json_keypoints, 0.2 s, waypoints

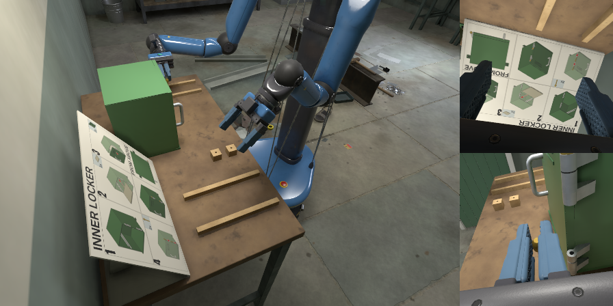R 521 -249 929, 33 92 -21, 94 -34 0, 12. L 579 217 976, 70 -15 -70, 20 98 -1, 94. Base. Camera 962 618 1477, -48 -51 -72, -76 65 4
{"right": {"points": [481.0, -359.5, 953.4, 505.7, -243.6, 928.8, 535.4, -254.2, 928.7]}, "left": {"points": [494.7, 234.5, 1059.7, 590.1, 272.6, 975.4, 567.8, 160.8, 976.8]}, "base": [0.0, 0.0, 0.000]}

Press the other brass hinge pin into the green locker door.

{"right": {"points": [484.9, -358.3, 953.8, 515.1, -244.3, 929.2, 533.9, -251.1, 929.2]}, "left": {"points": [494.3, 234.4, 1059.7, 589.9, 272.6, 975.8, 567.5, 160.8, 976.8]}, "base": [0.0, 0.1, 0.000]}
